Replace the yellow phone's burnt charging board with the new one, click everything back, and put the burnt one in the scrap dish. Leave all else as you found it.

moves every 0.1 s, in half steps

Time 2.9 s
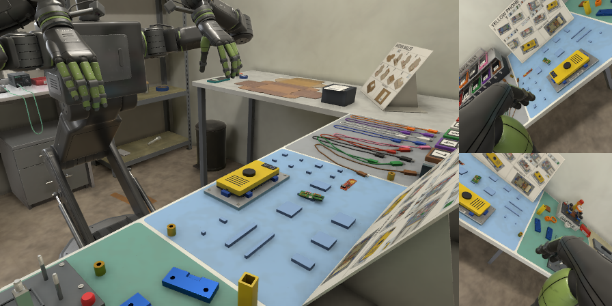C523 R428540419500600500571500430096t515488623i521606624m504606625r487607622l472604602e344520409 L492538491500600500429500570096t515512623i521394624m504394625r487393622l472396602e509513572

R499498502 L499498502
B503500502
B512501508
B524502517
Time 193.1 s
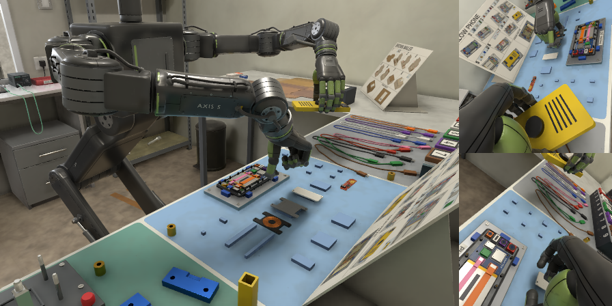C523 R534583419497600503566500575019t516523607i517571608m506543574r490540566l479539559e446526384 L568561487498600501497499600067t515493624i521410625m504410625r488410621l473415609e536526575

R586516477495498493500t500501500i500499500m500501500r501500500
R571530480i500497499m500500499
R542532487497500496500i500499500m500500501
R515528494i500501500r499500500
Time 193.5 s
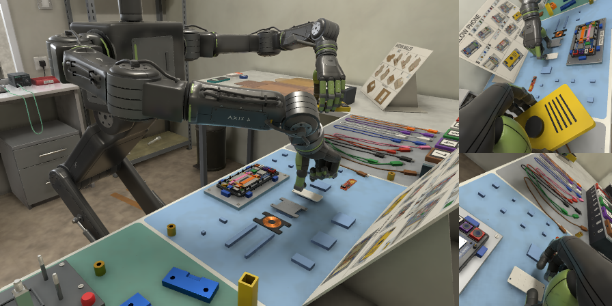C523 R547590415499600501566500575018t516523606i517569607m506543574r491540566l479539559e459531394 L568561488498600501497499600067t515493624i521410625m504410625r488410621l473415609e536525575

R499516497
Ri500501500
hold
hold
R498506499
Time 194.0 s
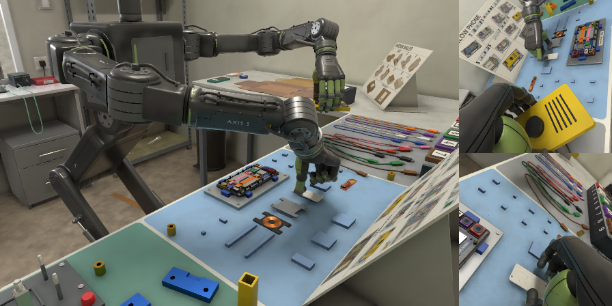C523 R547591415500600501566500575019t516523606i517571608m506543575r490540566l479539559e459533395 L568561487498600500497499600067t515493624i521410625m504410625r488410621l473415609e536525575

R498514499500498500500
R497516501
R497514501
hold
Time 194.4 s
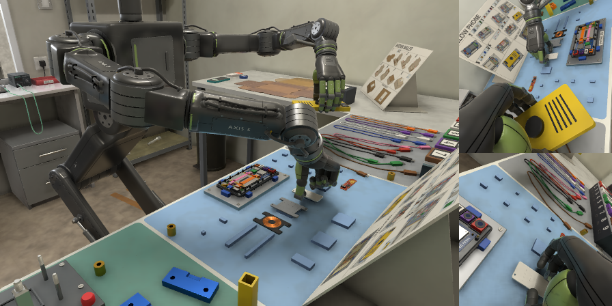C523 R548595415500600501565500576019t516523606i517571608m506543575r490540566l479539559e460535396 L568561487498600501497499600067t515493624i521410625m504410625r488410621l473415609e536525575

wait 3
R497498498
hold
R497496498
hold
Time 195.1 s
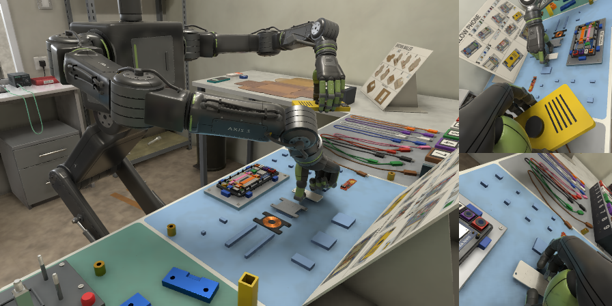C523 R548595415500600500565500576019t516523606i517571608m506543575r490540566l479539559e460535396 L568561487498600501497499600067t515493624i521410625m504410625r488410621l473415609e536525575

hold
hold
Rt501505500i500495500 Lt506438476i498536494
hold
Ri501495500
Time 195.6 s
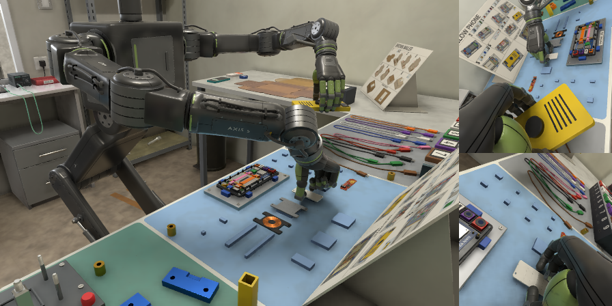C523 R548595415500600500565500576013t517527607i517567608m506543575r490540566l479539559e460535396 L568561487498600500497499600067t516493624i519410625m504410625r487410621l473415609e536525575

Ri501495500
Rt500498500i500499500m500500499
Rt500501498i500497498m500500498r500500499l500500499
Rt501505497i501495497m500500497r500500497l500500497
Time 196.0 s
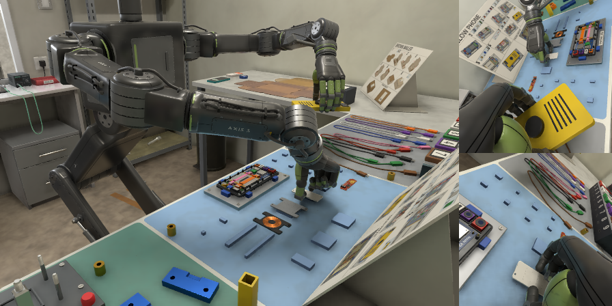C523 R548595415500600500565500576011t517527606i518564607m506543573r490540565l479540559e460535396 L568561487498600500497499600067t517493624i519410625m504410625r487410621l473415609e536525575

Rt501508497i502492497m500500497
Rm500500497r500500497l501500497 Lt503438476r501510500
Rt500501502i500499502m500500503r500500503l500499503
Rt499500503i499499503r500500503
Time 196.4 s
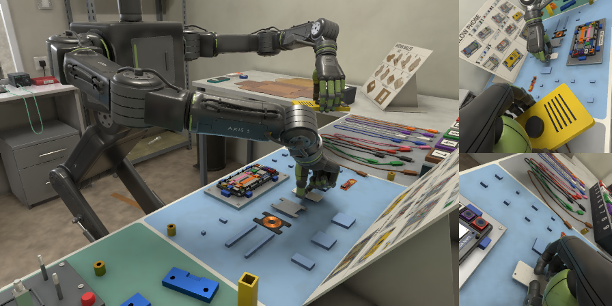C523 R548595415500600500565500576002t518533605i519558606m506543573r490540565l479539558e460535396 L568561487498600500497499600067t516493624i519410625m504410625r487410621l473415609e536525575

Rt499501502i499498502l500500503
Rt500504501i500496501
Rt500505500i500496500
R497496501t500496500i499508500
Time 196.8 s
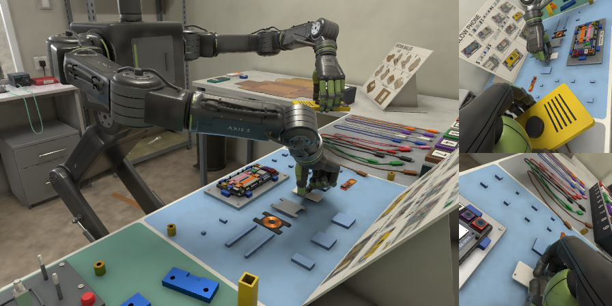C523 R548595415500600501565500576000t517537607i519555608m506543574r490540566l479539560e460535396 L568561488498600500497499600067t516493624i519410625m504410625r487410621l473415609e536525575

R496486500502496501500t500486501i498519499
R496476500505492503500t499486501 Lt502438476i501536494
R497480501i499508500
Rt500498499i500500501
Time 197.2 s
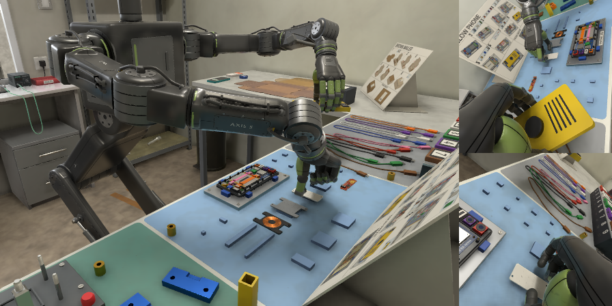C523 R547591415498600503563499578020t517523607i517572607m506543575r490540566l479539560e461534397 L568561487498600500497499600067t514493624i521410625m504410625r488410622l473415609e536525575

Rt500500499
hold
hold
R497508498
R497516498
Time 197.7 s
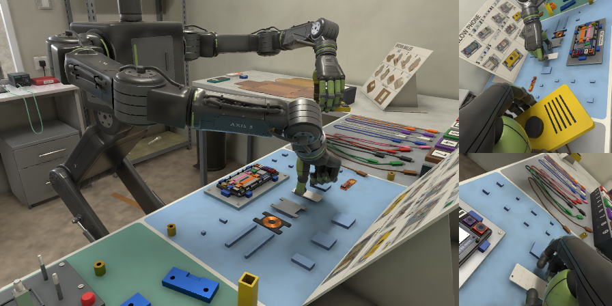C523 R547592415498600503563499578019t517523606i517571608m506543575r490540566l479539560e461535397 L568561487498600500497499600067t514493624i521410625m504410625r488409622l473415609e536525575

R496518500
R497512501
R498506499
hold
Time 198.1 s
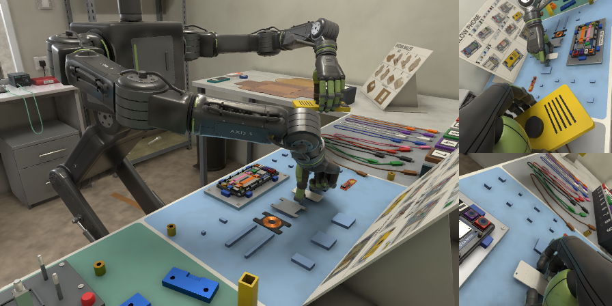C523 R547595415498600503563499578019t517523606i517571608m506543575r490540566l479539560e461536397 L568561487498600501497499600067t514493624i521410625m504410625r488409622l473415609e536525575

hold
R496498500
hold
Rt500504500i500495500 Lt506438476r500510500
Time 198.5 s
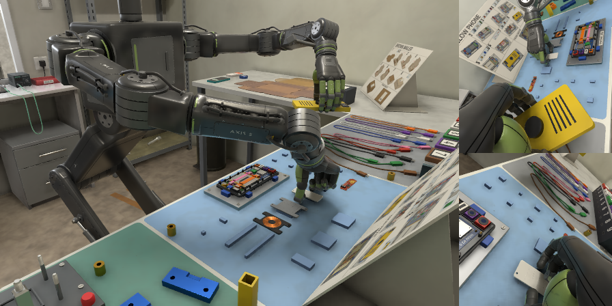C523 R547595415498600503563499578019t517523606i517571608m506543575r490540566l479539560e461537397 L568561487498600500497499600067t514493624i521410625m504410625r488409622l473415609e536525575

hold
Ri501495500
Rt501502500i501495500
Rt500498500i500499500
Rt500501499i500497498m500500499r500500499l500500499
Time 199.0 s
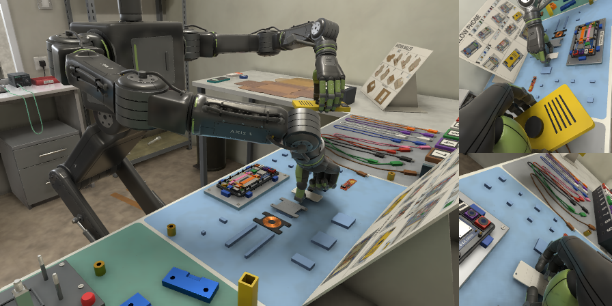C523 R547595415498600503563499578014t517525607i518565608m506543575r490540566l479539560e461536397 L568561488498600500497499600067t514493624i521410625m504410625r487409622l473415609e536525575

Rt500502499m500500497r500500497l500500498
Rt500505499i500496499l501500497
Ri501495499m500500497r500500497
Rt500505498i501494498m500500497r500500497l501501498
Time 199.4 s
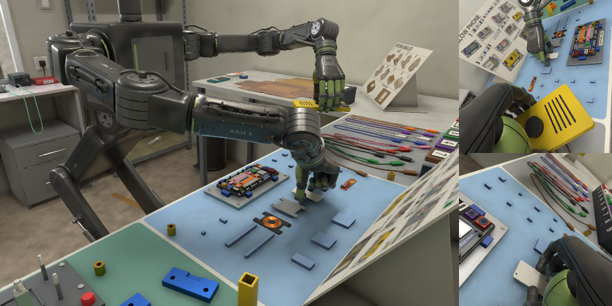C523 R547595415499600503563499578013t517527607i517565608m506543571r490540562l479539557e461536397 L568561487498600500497499600067t514493624i521410625m504410625r487409622l473415609e536525575

Ri501493497m500500497l500500498
R497492501t500506497m500500497r500501497l500500498
R497484501t500507497i501492497m500500497l500500498
R498474499500500500500
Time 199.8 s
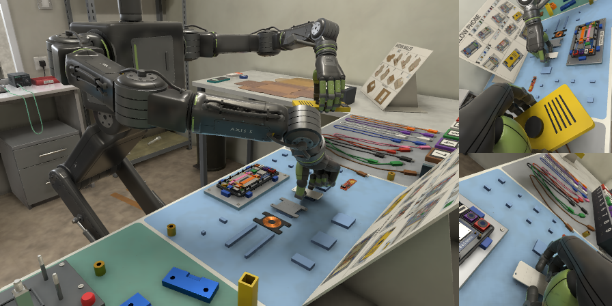C523 R547594415498600503563499578012t517527607i517565608m506544567r490541559l479540554e461536397 L568561487498600501497499600067t514493624i521410625m504410625r487409622l473415609e536525575

R497468498i502491496m500500497r500501498l500501498
R497476501
R497490501 Lt507438476
Rt500508496m500501498r500501498l500501499
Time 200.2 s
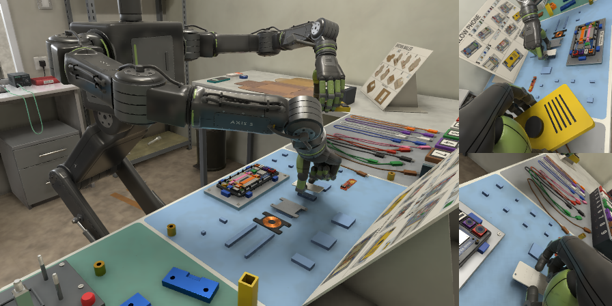C523 R547590415498600503563499578012t517527607i518565608m506544565r490541558l478541552e461534397 L568561487498600500497499600067t514493624i521410625m504410625r487409622l473415609e536525575

hold
hold
hold
R491482500
R482468499
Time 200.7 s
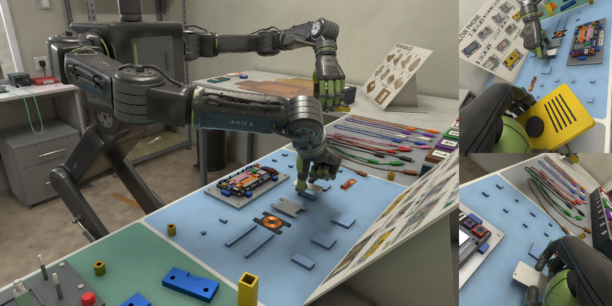C523 R547590415498600503563499578013t517527607i518565608m506545563r490542556l478541552e460533396 L568561487498600500497499600067t516493624i521410625m504410625r487410622l473415609e536525575

R454462500500502500500e459472459
R424466501502504501500
R403478501503504502500
R396492501503504502500
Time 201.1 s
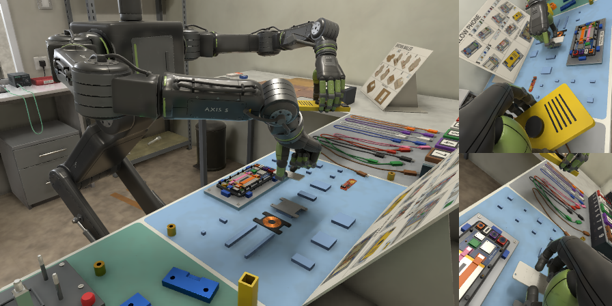C523 R533583415498600503564499577013t517527607i518565608m506545563r490542556l478541552e446528385 L568561487498600500497499600067t516493624i521410625m504410625r487410622l473415609e536525576

R396498501503504502500e407490453
R398500502503504504500
R404504504503504504500
R416512503
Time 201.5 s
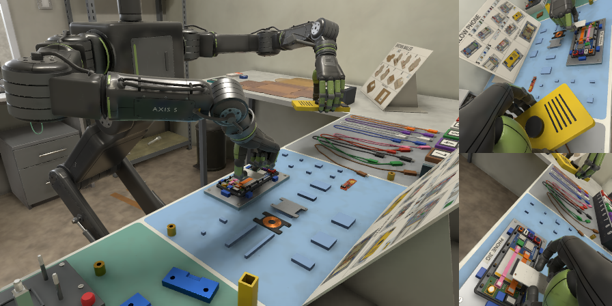C523 R512583416497600505567499574013t517527607i518565608m506545563r490542556l478541552e426527376 L568561487498600501497499600067t516493624i521410625m504410625r487410622l473415609e536525575

R446520502502502501500
R477522501
R493514501
hold
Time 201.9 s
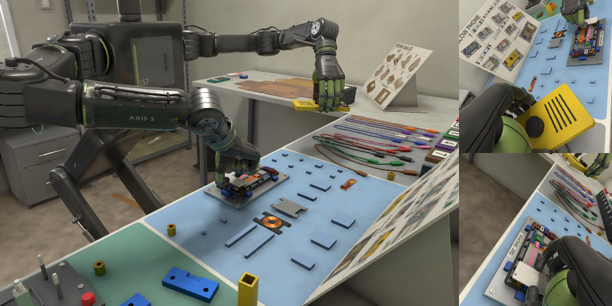C523 R504587416496600506568498574013t517527607i518565608m506545563r490542556l478541552e420529375 L568561487498600501497499600067t516493624i521410625m504410625r487410622l473415609e536525575

Rt501507497i501491496r499501499l500501499
hold
hold
hold
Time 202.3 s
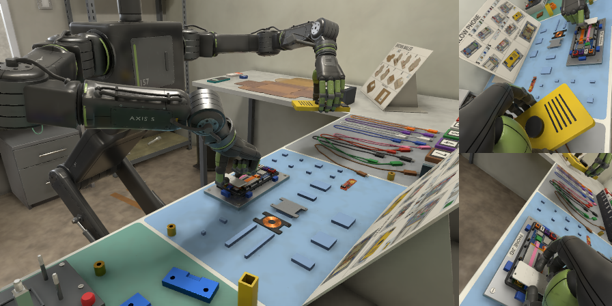C523 R504587416496600506568498574013t518527607i518565608m506545563r490543556l478542551e420529375 L568561487498600501497499600067t516493624i521410625m504410625r487410622l473415609e536525575

R499498502 Lt504438476
R501498503
hold
hold
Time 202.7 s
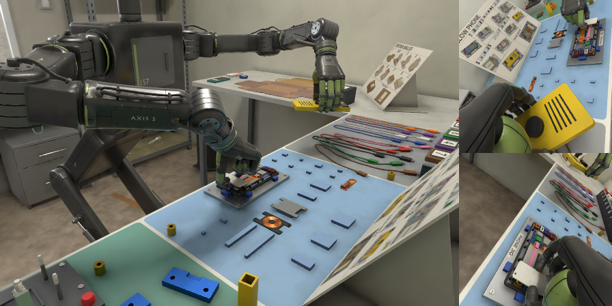C523 R505587416496600506567498574013t518527607i518565608m506545563r489543555l478542551e420529375 L568561487498600501497499600067t515493624i521410625m504410625r487410622l473415609e536525575

hold
R498504499499496502500
R498510499498494503500
R498512499501494503500
R498510499
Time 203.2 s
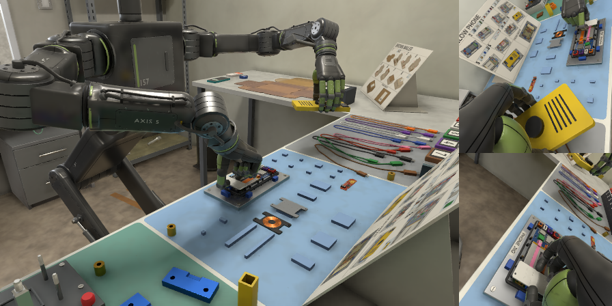C523 R505589416494600505565500576013t518527607i518565608m506545563r489543555l478542551e422530375 L568561487498600501497499600067t515493624i521410625m504410625r487410622l473415609e536525575

R499504502500500500500
hold
hold
R497510501t500510495i502489495r500500501l501499501
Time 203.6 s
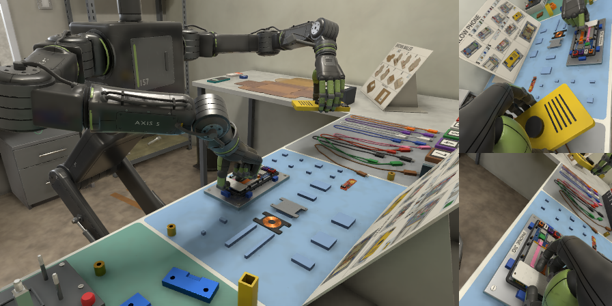C523 R505590416494600505565500576013t518527607i518565608m506545563r489543555l478542551e422530375 L568561487498600501497499600067t515493624i521410625m504410625r487410622l473415609e536525575

R497518501t501518491i503482491m500500501
R497528501t502525487i505477486e508506502
R497536501i505476486
R498540499m500500499
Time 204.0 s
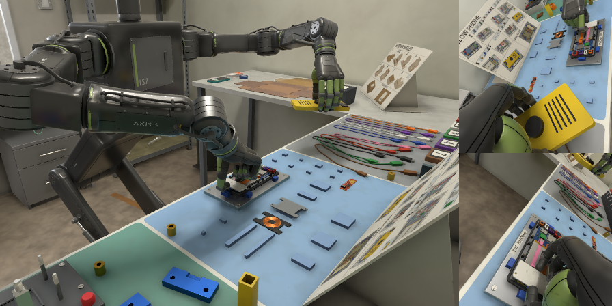C523 R505590416496600505565499576013t518527606i518565607m506545564r490543557l478541552e422530375 L568561487498600500497500600067t515493624i521410625m504410625r487410622l473415609e536525575

R498544499r500500499
R497538501
R497532501
R497518501
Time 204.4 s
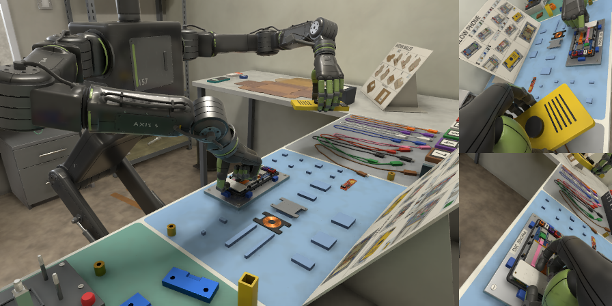C523 R505591416496600505565499576013t519526605i518565606m506545563r490543556l478541551e422530375 L567561488498600500497500600067t515493624i521410625m504410625r487410622l473415609e536525575

R497504501
R497502501
hold
hold
Rt501520491i503482490 Lt503438476
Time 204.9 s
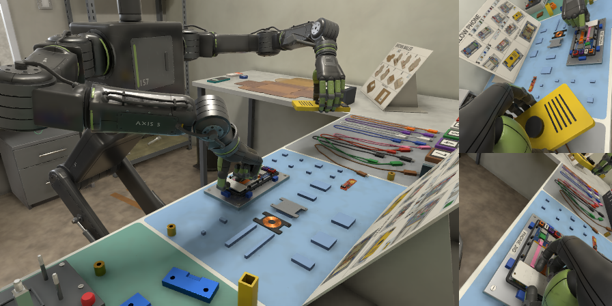C523 R505590416494600505565500576013t518526607i518564608m506545563r490543556l478541551e422530375 L568561487498600501497499600067t515493624i521410625m504410625r487410622l473415609e536525575

Rt500507497i501493497
Rt500499500i500501500
Rt500496500i500503500
Rt500495500i500504500
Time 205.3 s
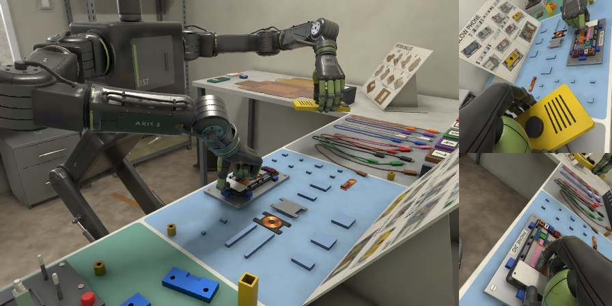C523 R505590416494600505565500576014t518526606i518565607m506545563r490543556l478541551e422530375 L568561487498600501497499600067t514493624i521410625m504410625r487409622l473415609e536525575

hold
Rt499499500i499503500m500500501r500500501l500500501
Ri499503501
Rt500501500i499504501
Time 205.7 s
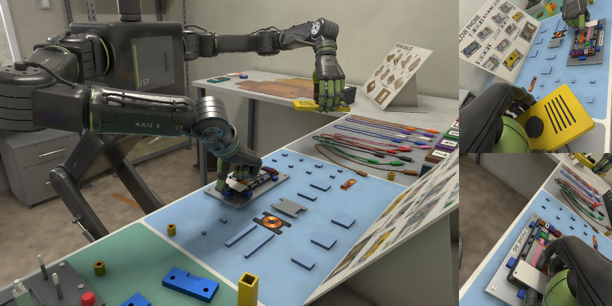C523 R505591416494600505565500576019t518523607i518569607m506545564r490543557l478541552e422530375 L568561487498600501497499600067t514493624i521410625m504410625r487409622l473415609e536525575

hold
R499498502
R497492501
R497484501
R500476500i500500501m500499502r500499501l500499501
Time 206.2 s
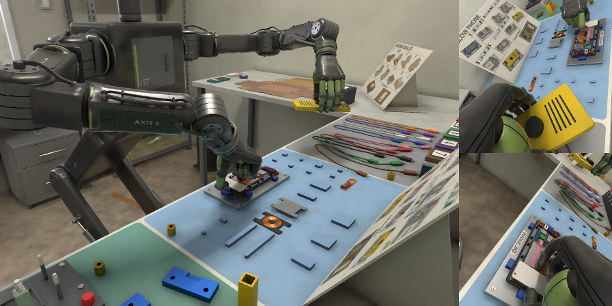C523 R505589416494600505565500576020t518523607i517571608m506544564r490543557l478541552e422529375 L568561487498600501497499600067t514493624i521410625m504410625r487409622l473415609e536525575

R500472500t499500500i500499500m500499506r500500502l501498503
R497480501m500500506r500497504l500499502
R497492501m500500506r500498506l501498503
Rm500500505r500499505l501498503 Lt506438476m501521497
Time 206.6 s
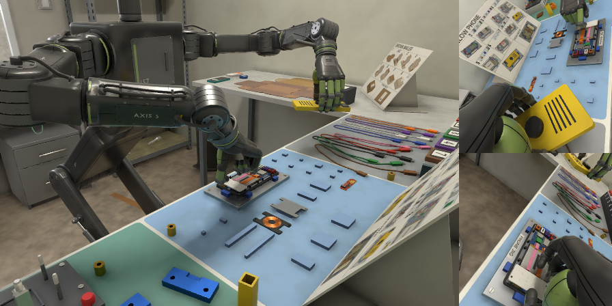C523 R505586416494600505565500576019t517523607i517571608m506544571r490540563l478539556e422528375 L568561487498600501497499600067t514493624i521410625m504410625r487409622l473415609e536525575

Rl501499503
Rt499495500i499506500r500500502
R498490499t498492501i498509501r500500502l500500501
R501484498500504500500l500500501
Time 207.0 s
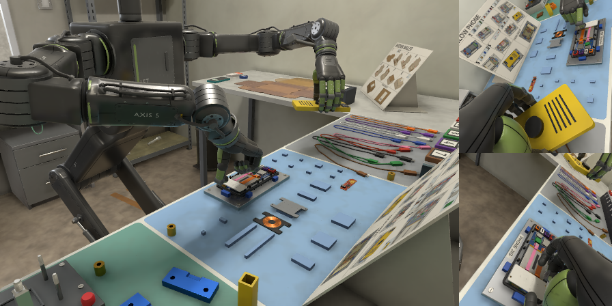C523 R505585416494600505565500576028t516517607i516577608m506544574r490540566l478538558e422528375 L568561487498600501497499600067t514493624i521410625m504410625r487409622l473415609e536525575

R505486491498516499500t499496501
R511492485498526499500l501501501e490482497
R512496482498534499500e493482496
R513498480498538499500
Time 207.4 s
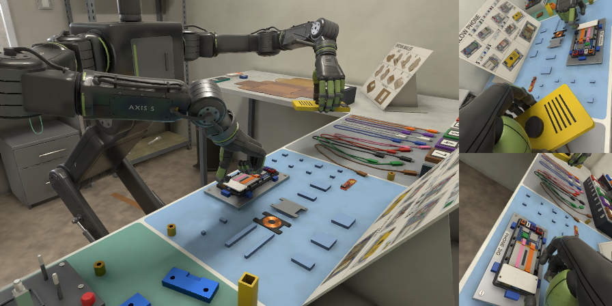C523 R507584413495600505579501561031t515515608i516579609m506544574r490540566l479539559e420525375 L568561487498600501497499600067t514493624i521410625m504410625r487409622l473415609e536525575

R514498478498538499500
R514498478497538501500
R514498478497538501500
R514498478498538499500
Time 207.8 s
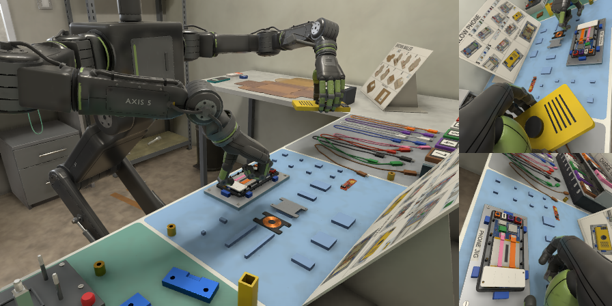C523 R511584408496600505593502536031t515515608i516579609m506544574r490540566l479539559e419523374 L568561487498600501497499600067t514493624i521410625m504410625r487409622l473415609e536525575

R514498478497540498500
R514500478497540498500
R516498479498538499500
R516498479498538499500e514488503
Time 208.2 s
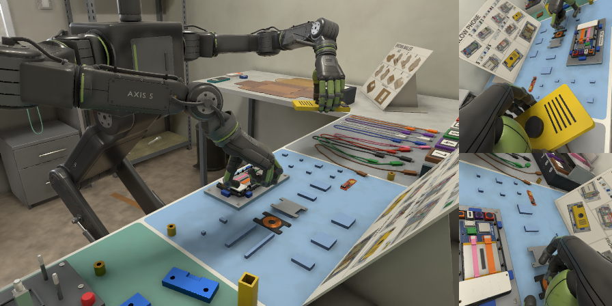C523 R515584403498600504600501508031t515515608i516579609m506544574r490540566l479539559e419521375 L568561487498600501497499600067t514493624i521410625m504410625r487409622l473415609e536525575

R514498478497540501500
R513498480497540501500
R514500478498540499500
R514500478498538499500 Lt507438476m500521497
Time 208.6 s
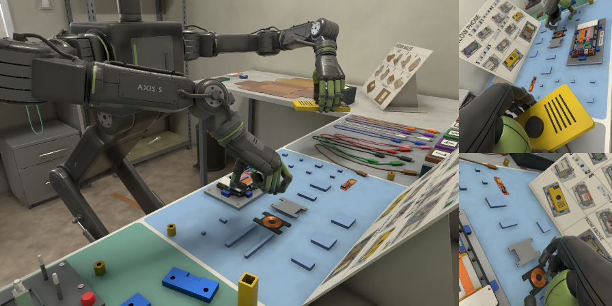C523 R518584398499600503598501479031t515515608i516579609m506544574r490540566l479539559e423520375 L568561487498600501497499600067t514493624i521410625m504410625r487409622l473415609e536525575

R514500478497538501500
R514502478496538500500
R516506479497540498500
R516510479498540499500e535504511
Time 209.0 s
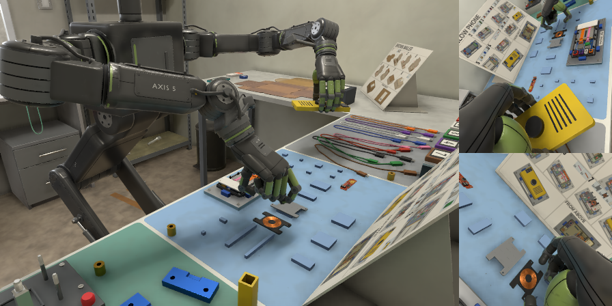C523 R522586393500600501587501451031t515515608i516579609m506544574r490540566l479539559e428521377 L568561487498600501497499600067t516493624i521410625m504410625r487410622l473415609e536525575

R513518480498538499500e533502511
R512524482498532499500
R506532490497522501500
R503526495498510499500
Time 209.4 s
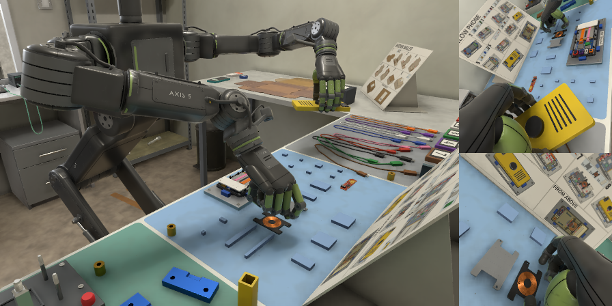C523 R524591390500600500576500435031t515515608i516579609m506544574r490540566l479539559e435522379 L568561487498600500497499600067t516493624i521410625m504410625r487410622l473415609e536526575

R498520499500504500500
hold
hold
R497506501500502500500
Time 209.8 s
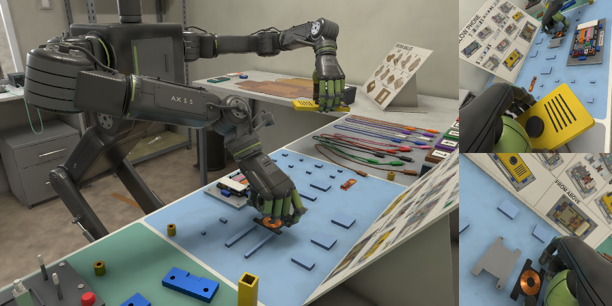C523 R525593390500600500575500434031t515515608i516579609m506544574r490540566l479539559e435524379 L568561487498600501497499600067t516493624i521410625m504410625r487410622l473415609e536526575

R497514501500506500500
R497516501
R497514501 Lt504438476r501509499
R497508501
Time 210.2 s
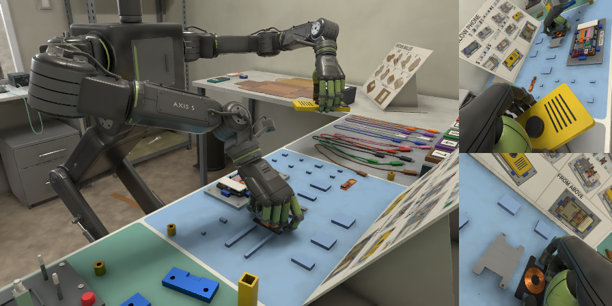C523 R524597390500600500573500432031t515515608i516579609m506544574r490540566l479539559e436526379 L568561487498600501497499600067t516493624i521410625m504410625r488410621l473415609e536526575

hold
hold
Rt501503498i501495499
Rt501504498
Rt501504499
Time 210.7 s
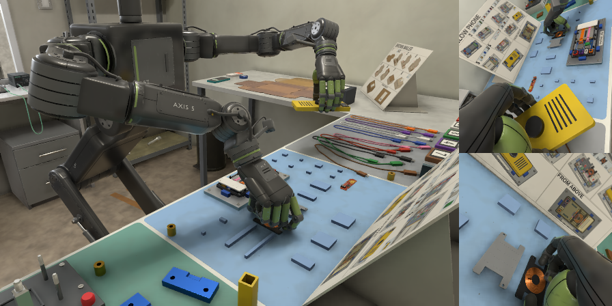C523 R524597390500600500573500432027t516517607i516576608m506544574r490540566l479539559e436526379 L568561487498600501497499600067t516493624i521410625m504410625r488410621l473415609e536526575

Rt500505500i500495500
Ri500495500
Rt500499500i500499500
R497498501r500500499
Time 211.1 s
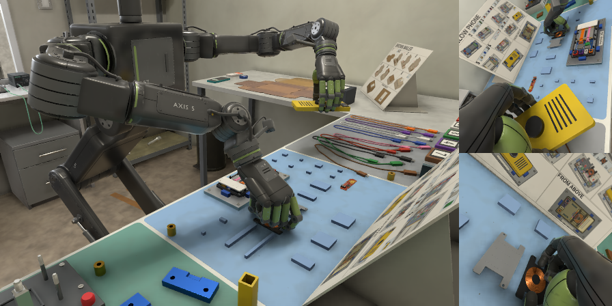C523 R524597390500600500573500432024t516519607i516574608m506544574r490540566l479539559e436526379 L568561487498600501497499600067t516493624i521410625m504410625r488410621l473415609e536526575

R497492501m500500499l500500499
R497482501t500501500r500500498
R496460507i500499500 Lt503438476r501510500
R492444518
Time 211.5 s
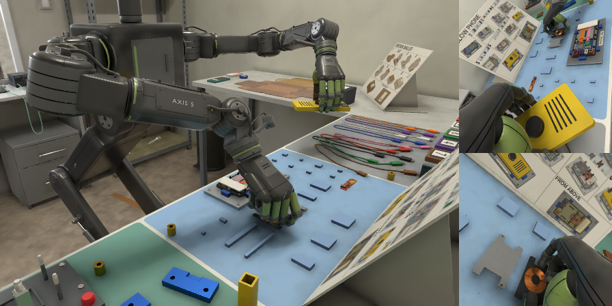C523 R524593390500600501573500432025t516519607i516574608m506544573r490540565l479539558e436524379 L568561487498600501497499600067t516493624i521410625m504410625r488410621l473415609e536526575

R481444547e498470499
R468456578500498500500e503474502
R461474595e514482508
R458496600499498502500
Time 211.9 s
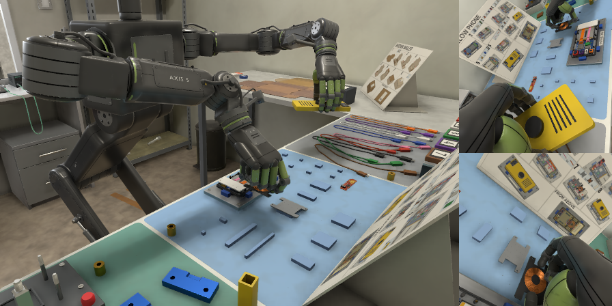C523 R518584405500600500574500433024t516519607i516574608m506544573r490540564l479539558e436519379 L568561487498600501497499600067t514493624i521410625m504410625r488409621l473415609e536525575

R460500599500496500500
R464506590
R474518559
R487522527
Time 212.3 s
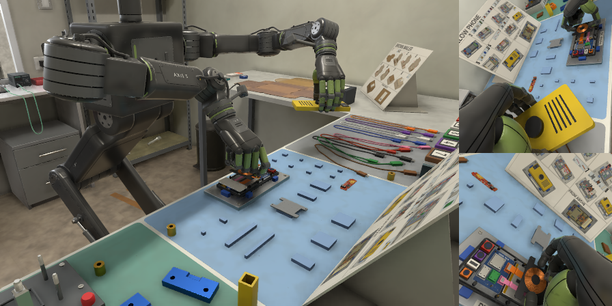C523 R511586423501600500575500434024t516519607i516574608m506544573r490540564l479539558e442521382 L568561488498600500497499600067t514493624i521410625m504410625r488409621l473415609e536526575

R495514509
hold
hold
hold
